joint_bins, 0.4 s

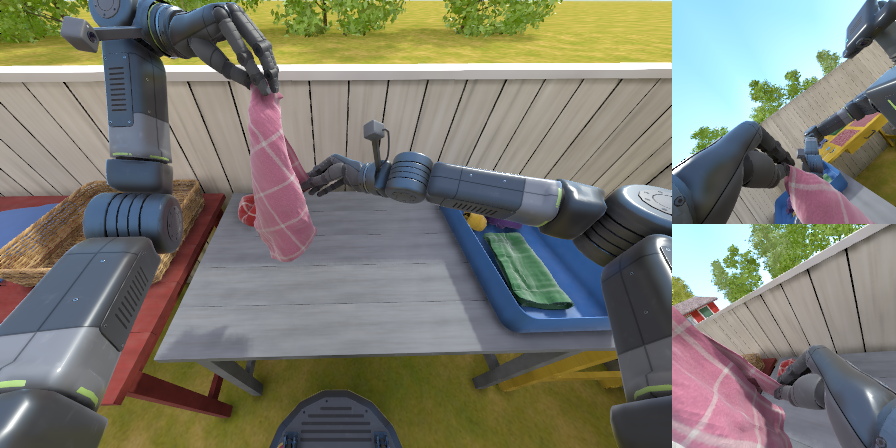R joints 91 36 -90 105 56 -23 108, 513 65 1089, -9 90 -43, 99 10 1, 0, tips 15 42 126, 22 51 126, 6 49 127, -13 47 122, -28 49 109. L joints 83 15 -10 62 116 -106 -40, 470 106 1290, -21 -67 -71, 22 68 -70, 0, tips 12 -45 124, 22 -49 125, 6 -52 128, -12 -47 122, -27 -49 110. Torso joints 290. Base. Head 0 43. Camera 97 0 1382, 70 0 -71, 0 -100 0

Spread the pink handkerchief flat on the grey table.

176 131 74 112 229 161 24 0 128 128 128 128 128 128 128 128 128 128 128 128 128 128 128 117 137 115 141 140 137 124 0 128 128 128 128 128 128 128 128 128 128 128 128 128 128 128 128 128 128 128 128 128
